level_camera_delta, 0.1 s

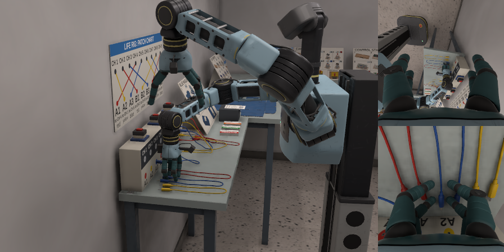R -67 623 1394, 2 100 -1, -22 0 -98, 22, tips 18 -19 131, 19 19 131, -19 18 131, -19 -19 131. L -34 234 1026, 1 98 21, -100 0 4, 112, tips 19 66 131, 19 -66 131, -19 -66 131, -19 66 131. Base. Camera 638, 0 29 96, 100 1 0

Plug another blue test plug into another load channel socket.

R500503500500500500491t500504500i500495500m500495500r500504500 L499500500500500500500 B500500500
